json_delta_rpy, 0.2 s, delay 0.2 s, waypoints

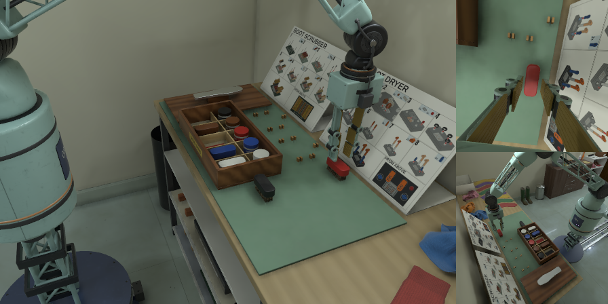R 903 -299 898, 0 0 -100, 100 -1 0, 42. Base. Camera 229 -1028 1525, 32 76 -56, 92 -39 0

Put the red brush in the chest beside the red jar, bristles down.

{"arm": {"position": {"x": 0.3, "y": 0.3, "z": -29.4}, "rotation": {"roll": -0.2, "pitch": -0.3, "yaw": -0.2}, "grip": 0.31}, "base": {"forward": -0.3, "left": 0.0, "turn_left": 0.0}}
